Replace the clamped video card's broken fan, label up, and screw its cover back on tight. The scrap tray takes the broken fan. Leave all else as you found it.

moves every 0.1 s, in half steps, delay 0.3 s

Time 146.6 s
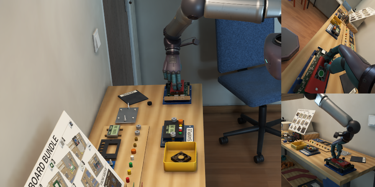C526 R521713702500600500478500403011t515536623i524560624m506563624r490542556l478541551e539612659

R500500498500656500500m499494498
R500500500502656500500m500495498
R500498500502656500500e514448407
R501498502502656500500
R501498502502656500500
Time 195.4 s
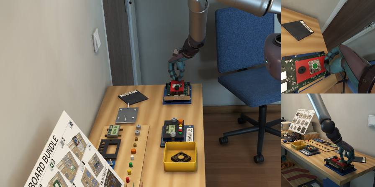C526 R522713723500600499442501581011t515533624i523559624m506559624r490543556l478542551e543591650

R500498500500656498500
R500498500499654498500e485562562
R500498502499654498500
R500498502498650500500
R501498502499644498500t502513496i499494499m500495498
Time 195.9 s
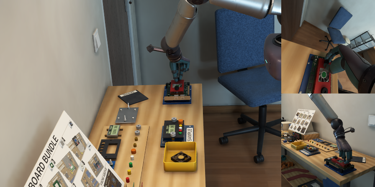C526 R522713723499600500549500587010t516534624i523559624m506559624r490543556l478542551e541596645

R501498502498622500500t500505499i500498500m500498500
R501498502498592500500t500499500i500501500m500501500
R501498502498536500500t500497500i500503500m500503500
R502500500498480500500t501495500i500505500m500505500
R502498500500424500500t500493500i500508500m500509500r500498503l501498502
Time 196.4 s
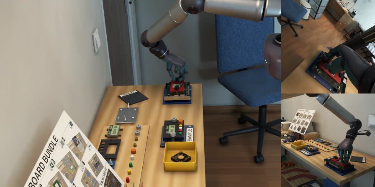C526 R522713723500600501600500500011t516534624i524560625m506559625r490543556l478542551e540609664

R500498498500386500500i500505500r500497504l500499503
R500496498500362500500i500503500m500504500r500499505l501498506
R502496499500350500500r500499503l500499504
R502496499502344500500r500500502e512428410
R502496499502342500500r500500502l500500502
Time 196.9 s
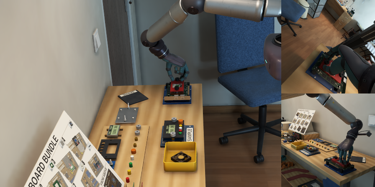C526 R522713723500600500599500515027t515526624i524568625m506568625r490541558l478541553e540608661

R503496497502342500500r500500502
R503498497500342498500r500500502
R503498497500342500500r500500502l500500502
R501498496500342500500r500500502e504492536
R503498497500342502500r500500502
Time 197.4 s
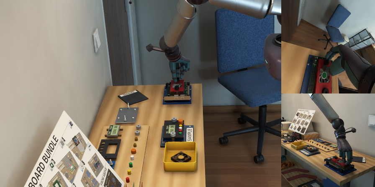C526 R522713723500600500533501595029t515525624i524568625m506569625r490541563l478540558e542594644

R503500497500342502500l501500500e499522582
R505500497500342502500
R507500498498342501500e502544601
R506498499498342501500
R508500500498342501500
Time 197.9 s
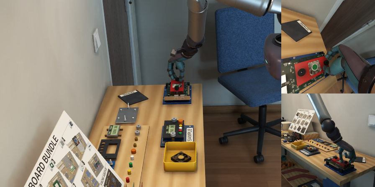C526 R522713723501600500429500570029t515525624i524568625m506569625r490541566l478540560e543592652

R508500502498344501500
R508500502498344500500
R508498502498344500500e503582554
R506498501498342500500
R504500501498344500500
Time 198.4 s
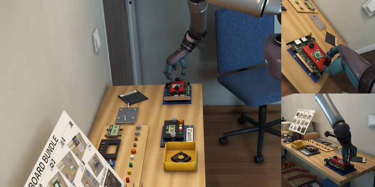C526 R522713723500600501406500466029t515525624i524568625m506569625r490541566l479540559e544602671

R504500501498344500500
R502500500500346500500
R500498500500346500500
R499498498500346498500
R499498496500346498500
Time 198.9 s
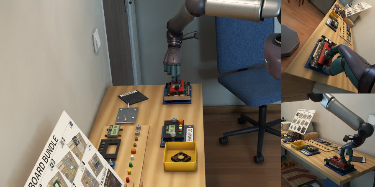C526 R522713723499600500491500400029t515525624i524568625m506569625r490541566l479540559e544617679

R499498496500346498500
R501498496500346500500i500501500
R501498496500344500500t500505500i500498500m500498500r500500499
R503496497500344500500t500504500i500497500m501496500r500499500
R502496499502348500500t500505499m500498499
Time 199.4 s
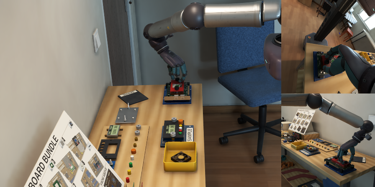C526 R522713723499600500586500448029t515525624i524568625m506569625r490541566l479540559e540626667

R502496499502354499500t501507498i499496499m500496499r500500497l500500498
R504496499502376499500t501508498i499496499m500496499r500500497
R507496498502404499500t500507498i499496499m500496499r500500497l500500497
R506498499502442500500t499494502i501498501m500497501r500500503l500499502
Rt499498501i500502501m500501501r500500503
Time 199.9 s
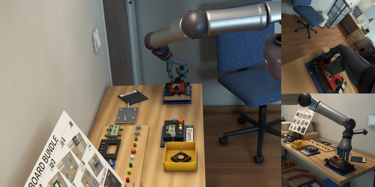C526 R522713723499600499585501553020t515531623i524565625m506566624r490540565l479539559e538623635

R504498501501490502500t499507498i500498499m500498499r500501500l500500501
Rt501517495i499493498m500493497r500500497l501500497
Rt501517495i499492498m500492497r500500497
Rt501510498i499495499m500495499r500500497l501501497
R503500503500514500500t501512496i499494498m499494498r500500497l501501498
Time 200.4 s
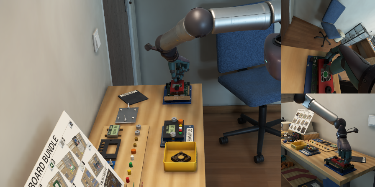C526 R522713722501600499554500584016t515532623i523563625m506563625r490540565l479539559e539618626

R501500502500536500500t501513495l500500498
R501500502500568500500t501515495i499492498m500492497r500500497l500500498
R501500502500602500500t502516495m500492497l500500498
R503500503500628500500t502515495i499493498r500501498l500501498
R501500502500644500500t503517494i499493498m500491497r500501498
